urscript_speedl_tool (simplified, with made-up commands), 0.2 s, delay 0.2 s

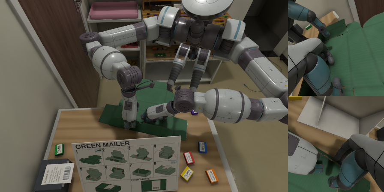R -48 739 429, 6 96 28, -21 29 -94, 51, tips 21 22 153, 30 93 155, 6 95 155. L 62 804 446, -2 100 5, 99 1 11, 26, tips 24 -26 133, 25 -90 135, 8 -54 93. Base. Camera 818, 1 79 61, 100 -1 0

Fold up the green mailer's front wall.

right: speedl(in_tool([-0.002, 0.005, -0.007, -0.12, -0.01, 0.00]), a=5)
right: rq_move(176)
right: set_thumb([0.000, 0.000, 0.000])
right: set_index([0.000, 0.000, 0.000])
right: set_middle([0.000, 0.000, 0.000])
left: speedl(in_tool([0.000, 0.000, 0.000, 0.00, 0.00, 0.00]), a=5)
left: rq_move(185)
left: set_thumb([0.003, 0.005, 0.002])
left: set_index([0.000, -0.004, 0.005])
left: set_middle([0.000, 0.000, 0.000])
set_base([0.000, 0.000, 0.00])
